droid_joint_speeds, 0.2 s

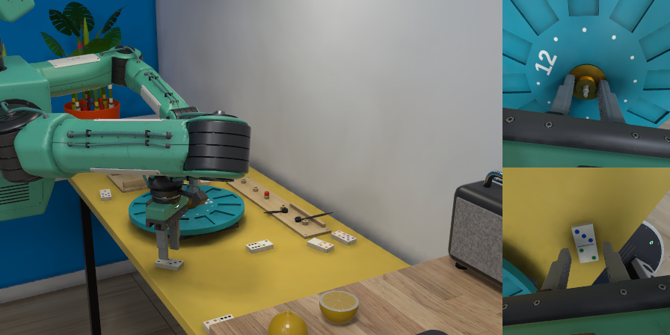R joints 103 53 -123 140 -103 70 137, 362 -215 804, 0 0 -100, -76 -65 0, 43. L joints 93 18 -104 106 88 -78 -164, 495 -3 821, 1 1 -100, -95 -31 -1, 33. Torso joints 540. Base. Camera -94 -1458 1461, 44 83 -33, 88 -47 0

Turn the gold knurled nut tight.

[-0.01, 0.00, -0.01, -0.01, -0.02, -0.01, 0.00, 0.61, 0.00, -0.01, 0.00, -0.01, 0.02, -0.01, 1.47, 0.70, 0.006, 0.000, 0.000, 0.00]
